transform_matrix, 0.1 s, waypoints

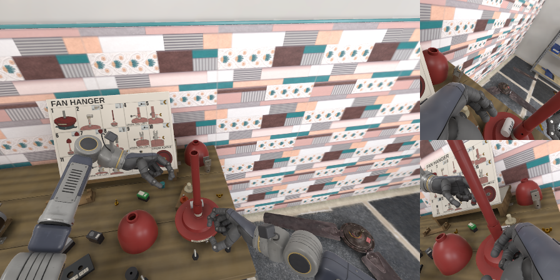R 393 6 861, -12 85 -51, 98 17 5, 15, tips 17 26 107, 17 69 108, 6 44 74, -10 40 66, -21 39 60. L 535 144 919, -50 -67 -54, -84 53 11, 35, tips 15 -22 124, 23 -72 126, 7 -71 125, -10 -40 66, -21 -39 60. Base. Head 0 36. Camera 121 0 1377, 81 0 -59, 0 -100 0
right matrix: -0.132 0.984 -0.119 0.393 0.491 0.169 0.855 0.006 0.861 0.054 -0.505 0.861; gripper: 0.015; thumb: 0.017 0.026 0.107; index: 0.017 0.069 0.108; middle: 0.006 0.044 0.074; ring: -0.010 0.040 0.066; little: -0.021 0.039 0.060
left matrix: -0.216 -0.838 -0.502 0.535 -0.511 0.535 -0.673 0.144 0.832 0.111 -0.544 0.919; gripper: 0.035; thumb: 0.015 -0.022 0.124; index: 0.023 -0.072 0.126; middle: 0.007 -0.071 0.125; ring: -0.010 -0.040 0.066; little: -0.021 -0.039 0.060
base: 0.000 0.000 0.000
head: 0.002 0.627

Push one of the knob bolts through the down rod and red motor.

right matrix: -0.279 0.940 -0.195 0.356 0.677 0.337 0.654 0.080 0.681 0.051 -0.731 0.853; gripper: 0.011; thumb: 0.017 0.029 0.106; index: 0.018 0.064 0.108; middle: 0.006 0.044 0.075; ring: -0.010 0.040 0.067; little: -0.021 0.039 0.059
left matrix: -0.242 -0.936 -0.256 0.536 -0.733 0.349 -0.584 0.184 0.636 0.046 -0.770 0.917; middle: 0.007 -0.072 0.126; ring: -0.010 -0.041 0.065; little: -0.021 -0.039 0.059
head: 0.006 0.639
